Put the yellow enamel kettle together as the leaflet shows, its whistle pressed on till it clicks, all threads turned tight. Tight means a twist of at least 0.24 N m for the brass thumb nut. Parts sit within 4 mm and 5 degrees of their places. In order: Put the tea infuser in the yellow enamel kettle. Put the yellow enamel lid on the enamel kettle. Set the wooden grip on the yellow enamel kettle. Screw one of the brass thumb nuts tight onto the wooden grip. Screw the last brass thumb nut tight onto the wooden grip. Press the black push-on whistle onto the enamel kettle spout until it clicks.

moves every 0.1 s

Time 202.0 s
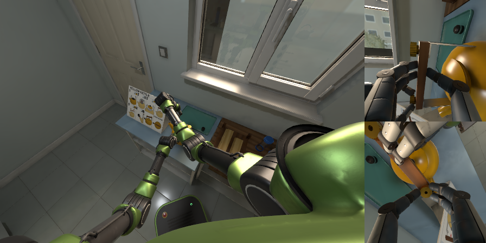C553 R486683391501600499411500455016t500483645i512515646m488515647e515636310 L503691378551514585493599488011t500508641i512480646m488480646e451655251 E482552

R500500500500447500500t500498500i500502500m500502500
R501500500500436500500t500501501i500499500m500501500
R500500500501434500500t500501500m500497499
R500499501501441500500t500505498i500495499m500494498
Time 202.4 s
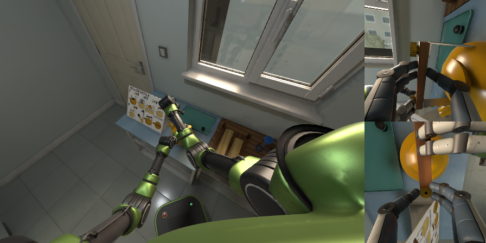C553 R486683391502600499461499408019t500481646i512517647m488517647e521643302 L503691378551514585493599488011t500508641i512480646m488480646e451655251 E482552

R500499501501479500500t500508497i500493498m500491498
R501499501501522500500m500493498
R501499500501552500500
R501499500501563500500
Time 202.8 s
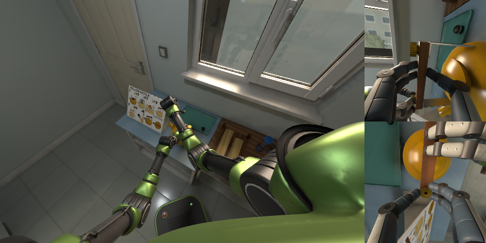C553 R486683391501600499456500410015t500483645i512515646m488515647e520643303 L503691378551514585493599488011t500508641i512480646m488480646e451655251 E482552

R501499500501566500500t500504499i500497499m500495498
R501499500501559500500t500503499m500496499
R501499500500520499500t500501500i500499500m500499500
R501499501500477499500t500499500i500501500m500501500
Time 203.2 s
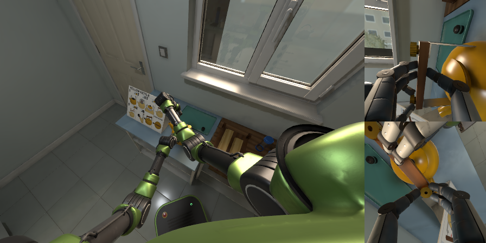C553 R486683391501600499411500455016t500482645i512516647m488516647e515636310 L504691378551514585493599488011t500508641i512480646m488480646e451655250 E482552

R500500501500447500500t500498500i500502500m500502500
R500500500500437500500t500501500i500498500m500499500
R500500500500434500500t500500501i500498499m500498499
R500499500501441500500t500504499i500496498m500495498
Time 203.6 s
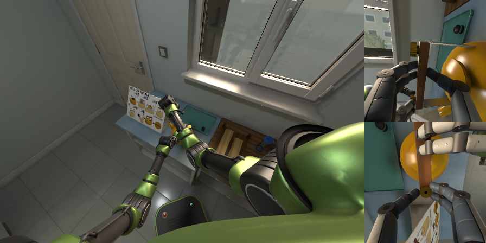C553 R486683391501600499451500413019t500481645i512517647m488517647e521643302 L503691378551514585493599488011t500508641i512480646m488480646e451655251 E482552

R500499501501479500500t500507498i500494498m500493498
R501500501501522501500t500508497
R501500500501552501500i500495499m500493498
R501499500501563500500t500503499i500497500m500495499
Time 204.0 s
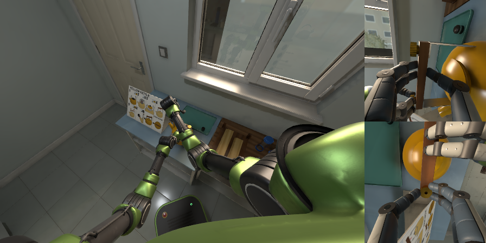C553 R486683391501600499464500407015t500483645i512515646m488515647e520643303 L503691378551514585493599488011t500508641i512480646m488480646e451655251 E482552

R501499500500565499500i500498500m500496499
R501499500500558499500t500502499m500497499
R501499500500520499500t500501500i500499500m500499500
R501500500500477500500t500499500i500501500m500501500
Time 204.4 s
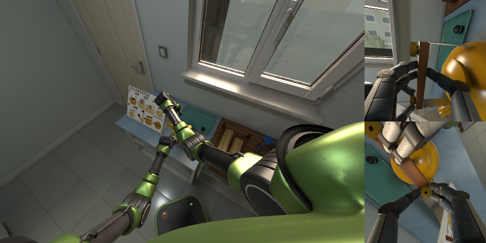C553 R486683391501600499411500455016t500482645i512515647m488515647e515636310 L504691378551514585493599488011t500508641i512480646m488480646e451655251 E482552

R500500500500447500500t500498500i500502500m500502500
R500500500500437500500t500501499i500498499m500499499
R500500500501434500500
R500500501501441500500t500502500m500496499
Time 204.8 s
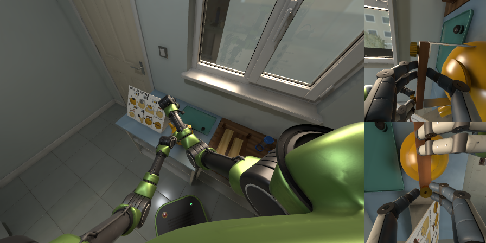C553 R486683391502600498451499413019t500481645i512517647m488517647e521643302 L503691378551514585493599488011t500508641i512480646m488480646e451655251 E482552

R500499501502479500500t500505499i500495499m500495499
R501499501501522501500t500508498i500493498m500493498
R501500500500552501500
R501500500500563500500t500504499i500496499m500495498
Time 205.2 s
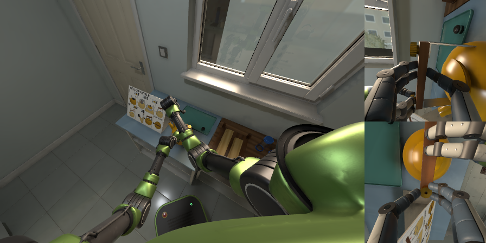C553 R486683391501600499456499410015t500483645i512515646m488515647e521643303 L503691378551514585493599488011t500508641i512480646m488480646e451655251 E482552

R501500500500566499500t500503499i500497499m500496499
R501499500501558499500t500502499i500498499m500497499
R501499500501520499500t500501500i500499500m500499500
R500499500500477499500t500499500i500501500m500501500
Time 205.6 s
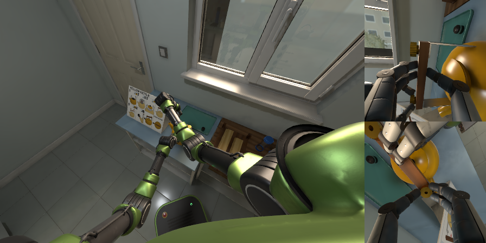C553 R486683391501600499411501455016t500483645i512516647m488516647e515636310 L504691378551514585493599488011t500508641i512480646m488480646e451655251 E482552

R500500500499448500500t500498500i500501500m500502500
R500500500500437500500t500501500i500498500m500499500
R500500500501434500500t500501500i500499499m500498499
R500500501501441500500t500504499i500496499m500495499
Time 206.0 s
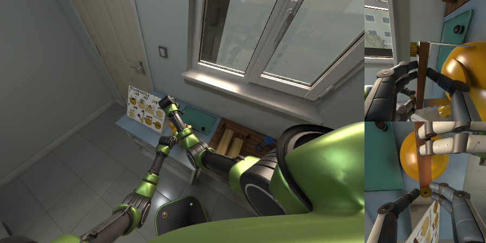C553 R486683391502600499461500408018t500481645i512517647m488516647e521643302 L503691378551514585493599488011t500508641i512480646m488480646e451655251 E482552

R500500501501480500500t500507498i500493498m500494498
R501500500501523501500t500508497i500493498m500493498
R501500500500552501500
R501500500500563500500t500503499i500497499m500496499
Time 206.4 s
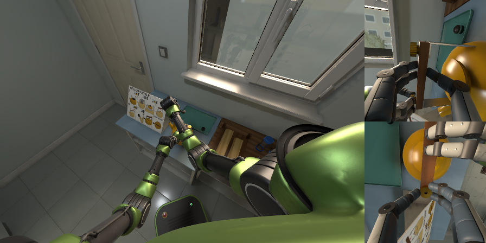C553 R486683391501600499456500410015t500483645i512514646m488515647e521643303 L503691378551514585493599488011t500508641i512480646m488480646e451655251 E482552

R501499500500566499500i500498499m500497499
R501499499500559499500t500502499
R501499500500520499500t500501500i500499500m500499500
R501499500500477499500t500499500i500501500m500501500
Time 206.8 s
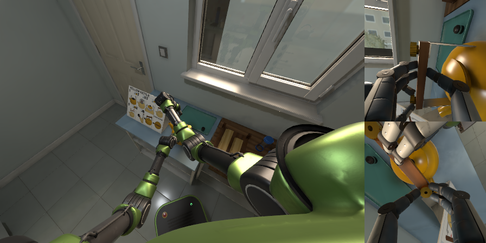C553 R486683391501600499411500455016t500482645i512515646m488516647e515636310 L504691378551514585493599488011t500508641i512480646m488480646e451655250 E482552

R500500500500447500500t500498500i500502500m500502500
R500500500500437500500t500501501i500500499m500501500
R500500500501434500500t500500501m500499499
R500499501502438500500t500504499i500496499m500495499
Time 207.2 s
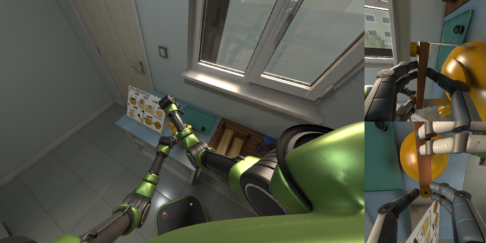C553 R486683391502600499461499408019t500481646i512517646m488517647e521643302 L503691378551514585493599488011t500508641i512480646m488480646e451655251 E482552

R500499501502457500500t500507497i500494499m500493498
R500499501t500508496i500493498m500493498
Rt500506497
R500499500500498501500t500506498m500493498
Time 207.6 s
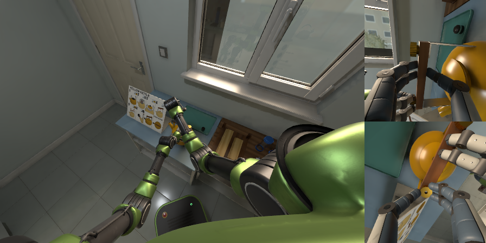C553 R486683391502600501497501400015t500483644i512515646m488515646e524646299 L503691378551514585493599488011t500508641i512480646m488480646e451655251 E482552

Rt500503499i500496499m500495498
Rt500504499i500495499m500494498
R500500500500504500500t500506498i500494498m500493498
R501500500500523500500t500504499i500495499m500495499
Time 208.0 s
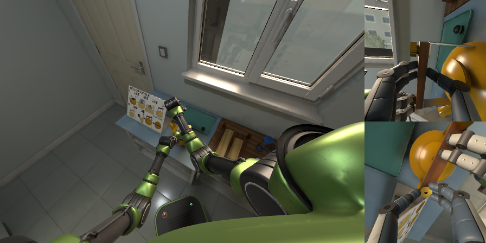C553 R486683391501600500497500400015t500483645i512515646m488515646e524646299 L503691378551514585493599488011t500508641i512480646m488480646e451655251 E482552

R501501500500545500500
R501500501500559500500i500497499
R501500501500565500500t500503499m500496498
R501500500500566499500
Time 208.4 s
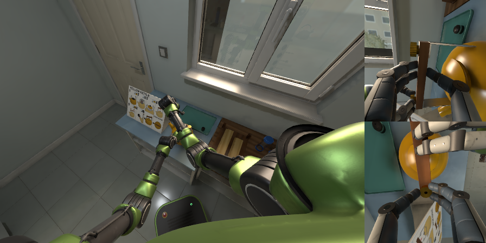C553 R486683391500600499439500421015t500482645i512515646m488515647e519641305 L503691378551514585493599488011t500508641i512480646m488480646e451655251 E482552

R502500500500559499500t500502499i500498499m500497499
R501500500500521499500t500501500i500499500m500499500
R501500501500478499500t500499500i500501500m500501500
R500500501500448499500t500498500i500502500m500502500
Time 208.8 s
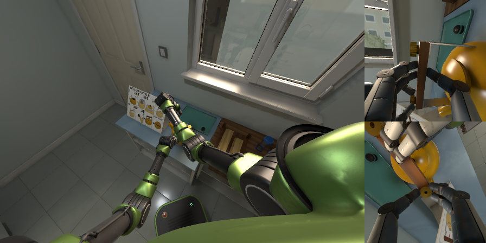C553 R486683391501600499416500446017t500482645i512516646m488515647e516637309 L504691378551514585493599488011t500508641i512480646m488480646e451655251 E482552

R501500500500437500500t500501500i500501500m500501500
R501500500500434500500i500497500m500498500
R501500500501440500500t500506499i500494499m500494499
R500500500501474500500t500508497i500492497m500492497
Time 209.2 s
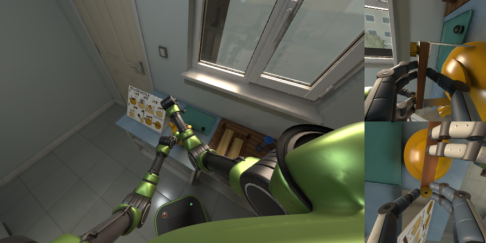C553 R486683391502600499478500402016t500482645i512516647m488515647e522645301 L503691378551514585493599488011t500508641i512480646m488480646e451655251 E482552

R501500500501512500500i500493498m500494498
R501500500500538500500t500505498i500495498m500495498
R501500500500547500500t500503499i500497499m500497499
R501500500500549500500m500496499
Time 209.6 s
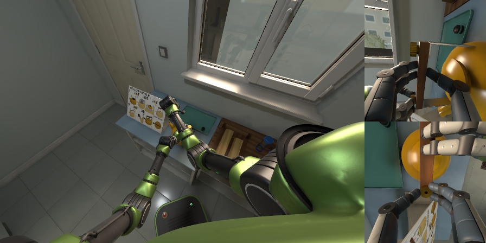C553 R486683391501600499458500409015t500483645i512515646m488515646e520643303 L503691378551514585493599488011t500508641i512480646m488480646e451655251 E482552

R501500500501544500500i500498499m500496499
R501500500501515500500t500501500i500499500m500498500
R500500500500485499500t500499500i500501500m500500499
R500500500500499500500t500498500i500502500m500501499
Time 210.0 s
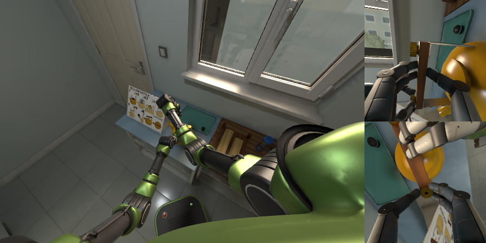C553 R486683391501600500431501428017t500482645i512516646m488517647e518640306 L503691378551514585493599488011t500508641i512480646m488480646e451655251 E482552

Rt500497500i500504500m500502500
Rt500496500i500505500m500504500
Rt500498500
hold
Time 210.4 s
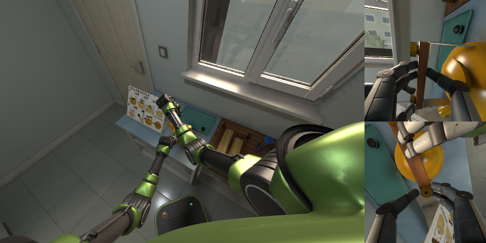C553 R486683391501600500426501433024t500479645i512520646m488520647e517639306 L503691378551514585493599488011t500508641i512480646m488480646e451655251 E482552

hold
Rm500501500
Rt500499500
Ri500501500
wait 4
R501500500
hold
hold
R501500499
hold
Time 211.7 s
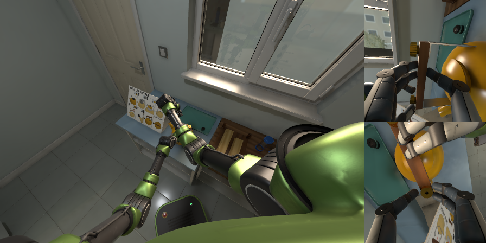C553 R487683391501600500426501433027t500478645i512522646m488521647e517639306 L503691378551514585493599488011t500508641i512480646m488480646e451655251 E482552

hold
R499500500499477500500t500499500m500501500
R499500500499454500500t500503500i500496500m500496500
R499500500500439500500m500495500
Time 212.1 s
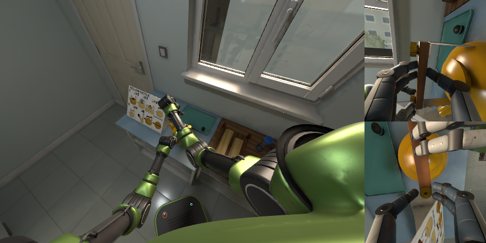C553 R486683391501600498444499417026t500478645i512521646m488521647e519642304 L504691378551514585493599488011t500508641i512480646m488480646e451655250 E482552

R500499501501440501500t500504500i500496500
R500499501502458501500t500499500i500500501m500499500
Rt500503499i500498499m500498499
R499500500501494500500t500506498i500496498m500496498
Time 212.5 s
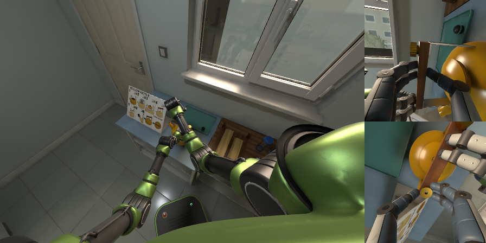C553 R486683391501600500497500400021t500480645i512518647m488518647e524646299 L503691378551514585493599488011t500508641i512480646m488480646e451655251 E482552

R500500500t500507498i500494498m500494498
Rt500506498
Rt500508497i500493498m500493498
Rt500517493i500487495m500486495
R500499500500501500500t500525487i500480491m500479491
R500499500500507500500
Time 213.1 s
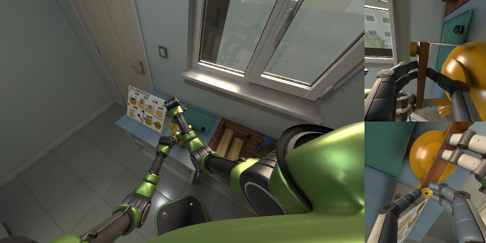C553 R486683391501600500497500400013t500485643i512515645m488515646e525646299 L503691378551514585493599488011t500508641i512480646m488480646e451655250 E482552

R500499499500513500500t500525487i500480491m500478490
R500499499500518500500
R500499499500519500500
R500499499500516500500
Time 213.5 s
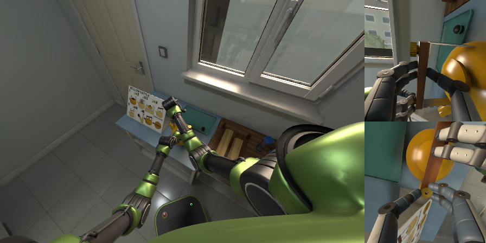C553 R486683391501600500477500403013t500485643i512514645m488516646e523645300 L503691378551514585493599488011t500508641i512480646m488480646e451655250 E482552

R500499499500511500500
R500498499500508500500
R500499500500507500500
R500499500500508500500
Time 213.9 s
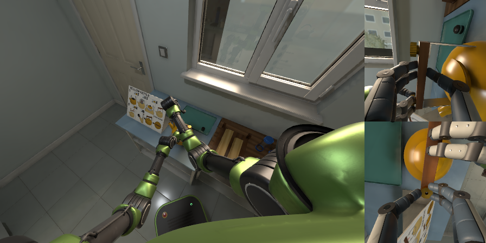C553 R486683391501600499468500405013t500485643i512514645m488516646e522644301 L503691378551514585493599488011t500508641i512480646m488480646e451655250 E482552

R500499499500508500500
R499499499501507500500
R499499500501507500500
R499499500500507500500
